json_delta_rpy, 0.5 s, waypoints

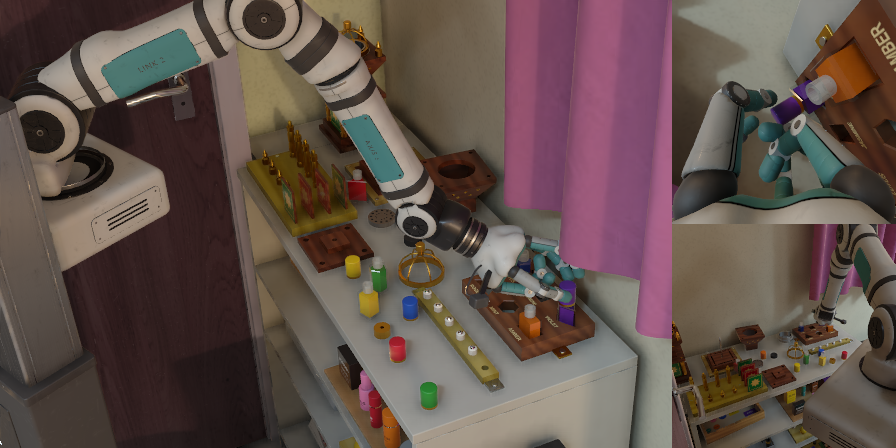R 546 -559 86, 44 -74 -51, 74 62 -27, 31, tips 0 -26 146, -21 7 87, -10 -14 112, -16 22 147, -39 -13 146. Base. Camera -594 -1286 1115, 57 61 -55, 69 -72 -8

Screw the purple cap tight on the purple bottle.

{"arm": {"position": {"x": -1.7, "y": -5.7, "z": 0.8}, "rotation": {"roll": 5.0, "pitch": 2.7, "yaw": 35.2}, "grip": 0.21, "thumb": {"thumb_x": 0.0, "thumb_y": 0.2, "thumb_z": -0.5}, "index": {"index_x": 1.3, "index_y": -0.7, "index_z": 6.0}, "middle": {"middle_x": -1.9, "middle_y": -2.5, "middle_z": -6.8}, "ring": {"ring_x": -0.2, "ring_y": 0.3, "ring_z": -0.1}, "little": {"little_x": 0.1, "little_y": 0.0, "little_z": -0.1}}}
